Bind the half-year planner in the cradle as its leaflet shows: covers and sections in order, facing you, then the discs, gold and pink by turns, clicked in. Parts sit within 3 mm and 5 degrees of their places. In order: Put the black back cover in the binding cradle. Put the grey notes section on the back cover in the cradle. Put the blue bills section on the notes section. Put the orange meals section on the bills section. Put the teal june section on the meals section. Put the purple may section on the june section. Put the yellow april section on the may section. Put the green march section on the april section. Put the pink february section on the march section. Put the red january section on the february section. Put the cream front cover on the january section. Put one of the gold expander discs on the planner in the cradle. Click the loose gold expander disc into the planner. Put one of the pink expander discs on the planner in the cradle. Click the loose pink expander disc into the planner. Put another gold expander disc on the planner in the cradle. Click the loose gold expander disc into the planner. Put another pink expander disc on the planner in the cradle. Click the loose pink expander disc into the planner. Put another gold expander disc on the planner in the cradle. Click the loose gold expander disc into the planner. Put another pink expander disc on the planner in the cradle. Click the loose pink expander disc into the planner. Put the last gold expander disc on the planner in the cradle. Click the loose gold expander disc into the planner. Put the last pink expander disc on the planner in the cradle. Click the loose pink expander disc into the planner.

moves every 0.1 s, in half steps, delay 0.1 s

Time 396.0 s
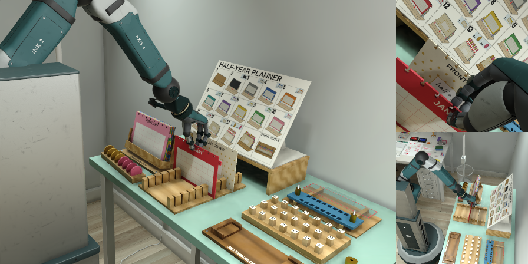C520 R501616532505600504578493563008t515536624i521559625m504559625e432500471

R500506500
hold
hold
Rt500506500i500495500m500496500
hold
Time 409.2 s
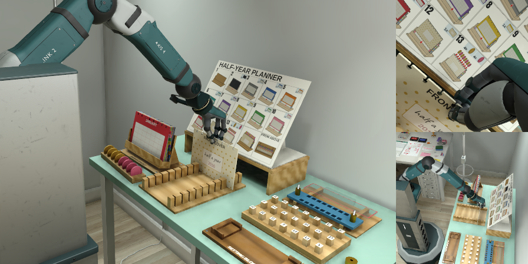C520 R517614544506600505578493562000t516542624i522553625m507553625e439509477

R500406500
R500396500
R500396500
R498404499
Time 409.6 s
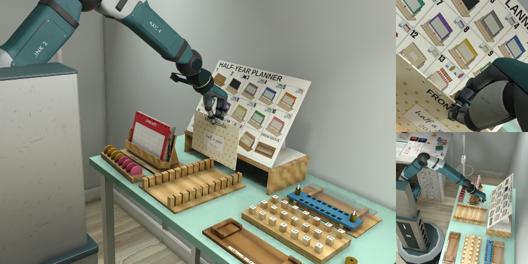C520 R517598544506600505578493562000t516542624i521553625m509553625e433502472

R490414494
R479422484m496486492
R458450466
R441480449
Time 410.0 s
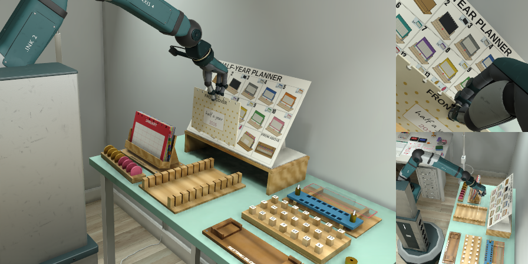C520 R515578543506600505578492562000t516542624i521553625m509553625e426496467

R432496441
R431500442
R442500451
R456500462
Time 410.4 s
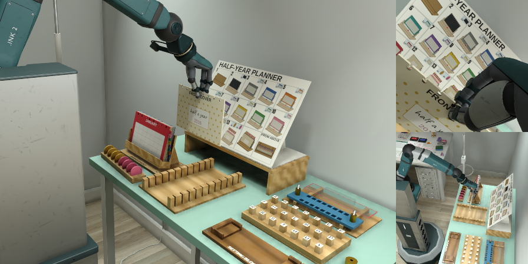C520 R503574532506600505578492562000t516542624i521553625m509553625e414488457

R476502479t506535480m496485491
hold
R500500500
hold
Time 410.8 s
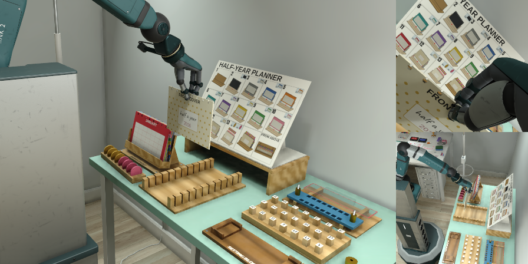C520 R495574526506600505578492562000t516542624i521553625m508553625e409486453

Rm498486492
hold
B503500500
B513500500
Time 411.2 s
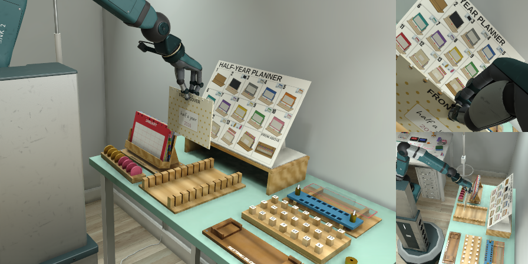C520 R495574526506600504578493562000t516542624i521553625m506553625e409486453

B527500500
B541500500
B551500500
B558500500
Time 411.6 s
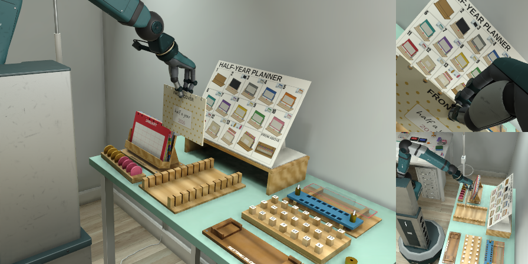C520 R488574533506600505578493562000t516542624i521553625m506553625e402486461

B561500500
B560500500
B555500500
B546500500
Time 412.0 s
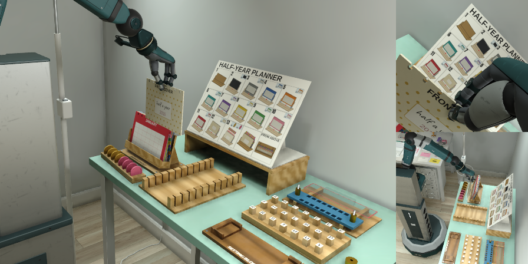C520 R472574553506600504578493562000t516542624i521553625m506553625e386486480

B534500500
B520500500
hold
hold
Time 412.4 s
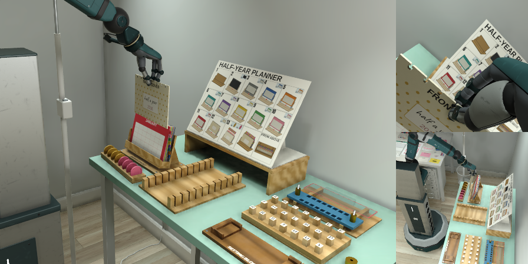C520 R462574565506600504578493562000t516542624i521553625m506553625e376486492

hold
hold
hold
hold
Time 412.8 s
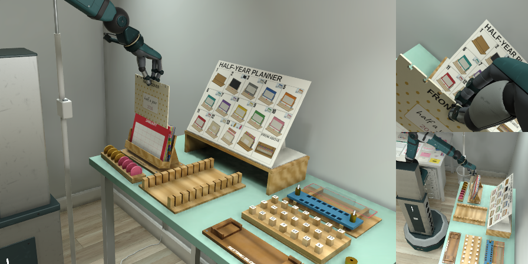C520 R462574565506600504578493562000t516542624i521553625m506553625e376486492

R494522510503498500500t507535480i498476487
R485546526505496497500
R480568538508496497500
R476582543508494497500
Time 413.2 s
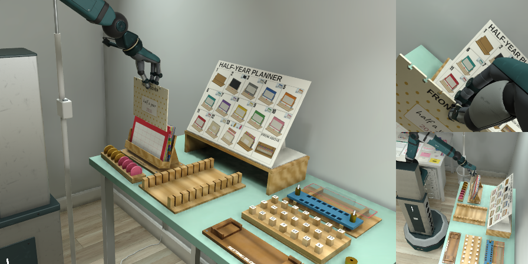C520 R461578568507600506577491563000t516542624i521553625m506553625e378486494

R477592533507496498500
R480594520504496498500
R485576508
R490552502
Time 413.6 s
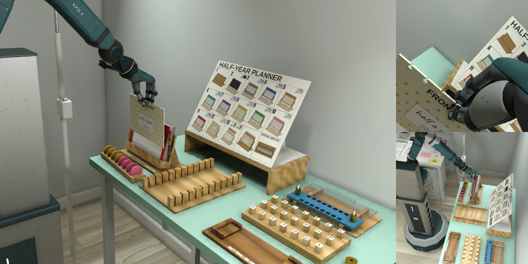C520 R457597574508599511575487565000t516542624i522553625m506553625e385491502

R494524500
hold
hold
hold
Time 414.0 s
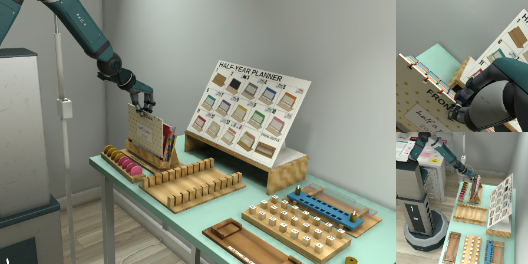C520 R455604575508599511575486565000t516542624i522553625m506553625e387493505

R502504501503502500500
R505508504
R502512504502502501500
R497514503t508535480i497477487
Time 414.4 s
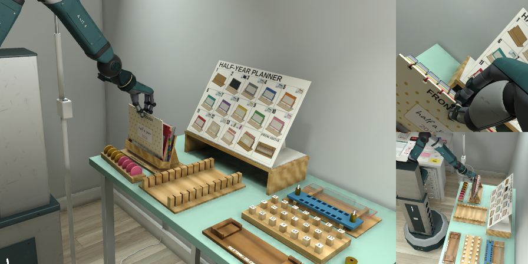C520 R456605575508599512575486564000t516542624i522553625m506553625e388493506

R496518502
R497520500
R500518503
R502514504
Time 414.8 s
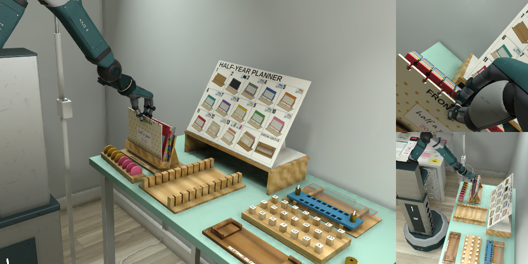C520 R455609576508599513576486564000t516542624i522553625m506553625e390494508

R503510505
R506508505
hold
hold
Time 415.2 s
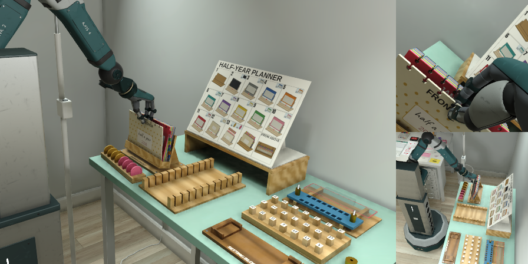C520 R456612576508599513576486564000t516542624i522553625m506553625e392496510

hold
Rt506527487i497483492m499488494
Rt502510497i499494498m499496499
Rt500499500i499501500m500501500
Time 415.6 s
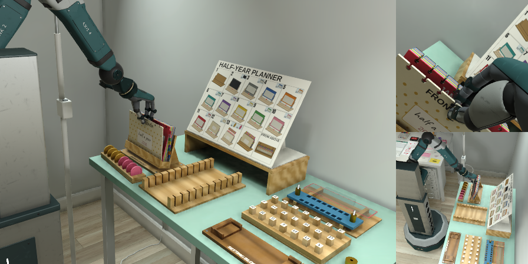C520 R456612576508599513576486564000t518541624i525553625m507553625e392496510

R498500499t498497500i497503500m500503500
R498498499t499496499i500505499m501505499
R500494500t499494500i500506500m500507500
R503488503t499494500i499505500m498504500
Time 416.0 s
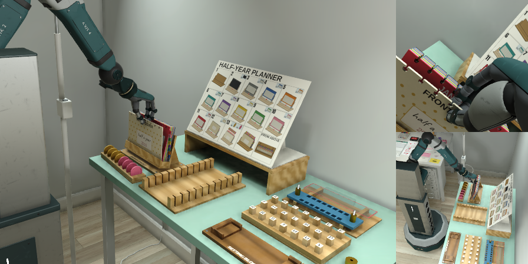C520 R456611576508599513576486564004t517538624i523557625m507557625e392496509

R505480504t499496500
R505468504m498500500
R503458503499500502500t499494500i499506500m499506500
R491446495488498511500t499483500i499517500m500516500
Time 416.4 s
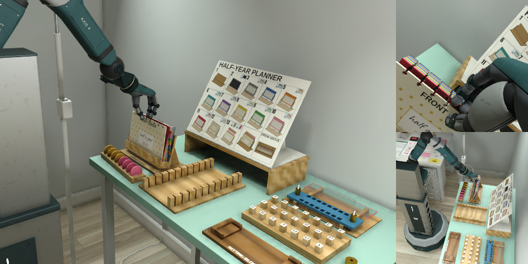C520 R457606577508599513576486564013t516533624i522561625m504560625e390495508

R481438486477494517500m500516500
R484456488484494512500t500489500
R494482495493498505500
hold
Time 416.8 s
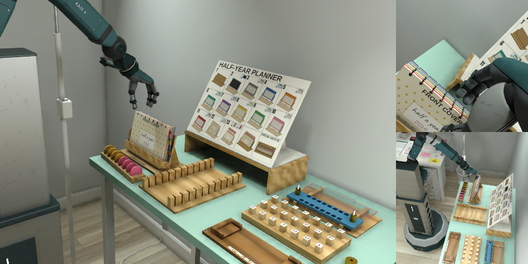C520 R454596575500600503574499567044t515518624i521577625m504576625e385491503

hold
hold
Rt500497501i499504501m500496498
Rt500488502i498513502m500480487
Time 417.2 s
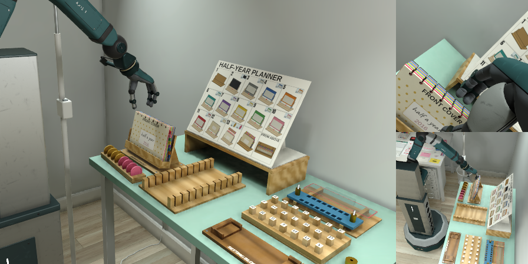C520 R454596575499600502574500567046t515516624i521578625m504577625e384491503

Rt500479500i496521500m501472472
Rt500476498i495520498m502472458
Ri496515497m502486464
Ri498508498m501495478
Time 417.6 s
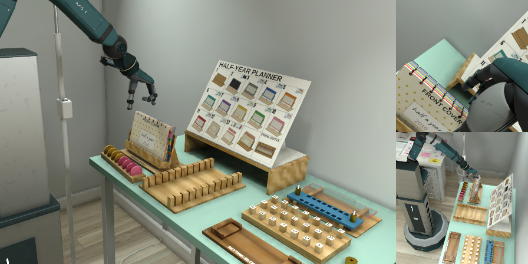C520 R454596575499600502574500567064t515493625i516600625m506545589e385491503

hold
Rm500500497
Rt500509501i500495502m500500499
Rt500515501i500489502
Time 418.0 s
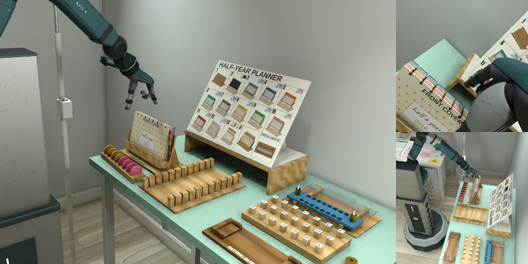C520 R454596575499600502574500567071t515489623i515605624m506544575e385491503

Rt500514500i500489501
Rt500511500i500488500
Rt500511500i500490500
Rt500507500i500489500
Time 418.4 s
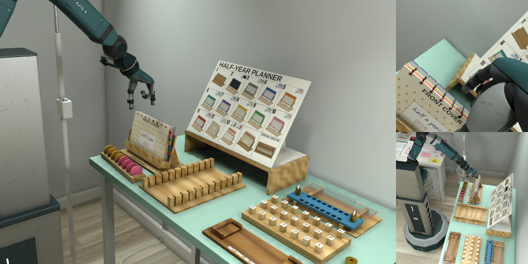C520 R454596575499600502574500567047t515505624i515591625m506544575e385491503

Rt500505500i500495500
Ri500496500
Rt500503500i500498500m500500499
Rt501511499i501490499m500500497
Rt500504500i500495500m500500499
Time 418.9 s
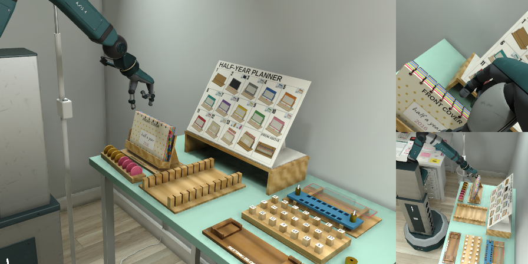C520 R454596575499600502574500567036t515512624i515582626m506544574e385491503

Rt500498500i499501500m500500501
Ri499505500
hold
hold
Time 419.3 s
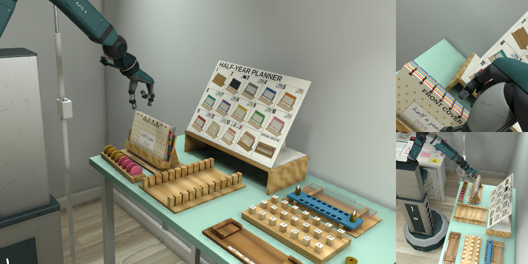C520 R454596575499600502574500567033t515514624i515580625m506544574e385491503

hold
R496502499
R481516488500502503500
R463534478502502504500
R443552468502504504500
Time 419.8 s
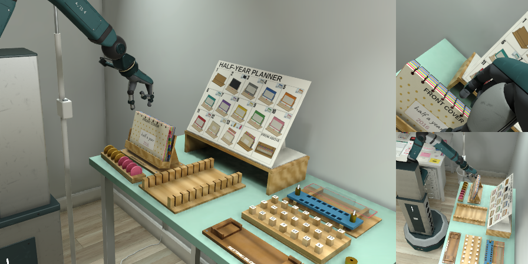C520 R452597574498600502575500567035t515513624i515581625m506544574e384490503

R433566465503504505500
R439580473503506508500
R449590485502508510500
R466598502504508511500
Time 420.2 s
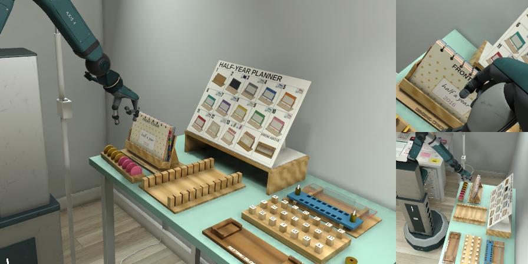C520 R440611567494600504577502564035t515513624i515581625m506544574e384491504

R478600513502508510500
R487584515503506508500
R491560511503506505500
R495532506
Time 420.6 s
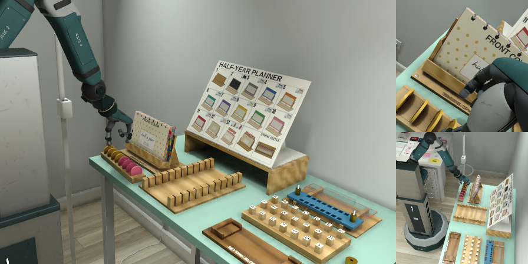C520 R434631569487599507580506560035t515513624i515581625m506544574e393499515

hold
hold
hold
R493518499499500502500
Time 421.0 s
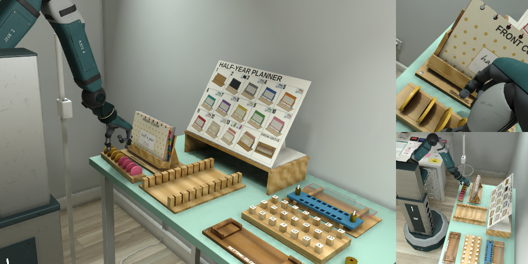C520 R433635570486599508581507559035t515513624i515581625m506544574e395502518

R490534499
R493534499
R497526500
R500516500
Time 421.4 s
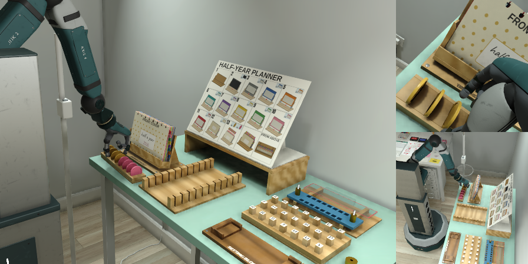C520 R432641569485599507581508559035t515513624i515581625m506544574e397505521

R500510500
hold
hold
Rt500506500i500495500
hold
